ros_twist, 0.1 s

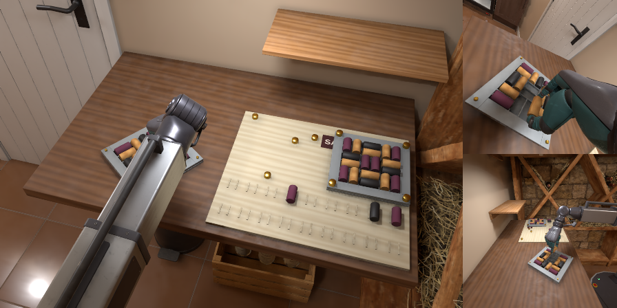R 748 -114 925, 0 1 -100, 78 63 0, 21, tips 15 15 122, 15 69 123, 7 33 70, -8 28 65, -17 31 57. Base. Camera 42 -300 1725, 66 1 -75, 1 -100 0

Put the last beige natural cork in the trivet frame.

twist: {linear: {x: 0.000, y: 0.000, z: 0.000}, angular: {x: 0.00, y: 0.00, z: 0.00}}
gripper: {position: 0.006}
thumb: {thumb_x: 0.000, thumb_y: 0.000, thumb_z: 0.000}
index: {index_x: 0.000, index_y: 0.000, index_z: 0.000}
middle: {middle_x: 0.000, middle_y: 0.000, middle_z: 0.000}
ring: {ring_x: 0.000, ring_y: 0.000, ring_z: 0.000}
little: {little_x: 0.000, little_y: 0.000, little_z: 0.000}
cmd_vel: {linear: {x: 0.000, y: 0.000}, angular: {z: 0.00}}
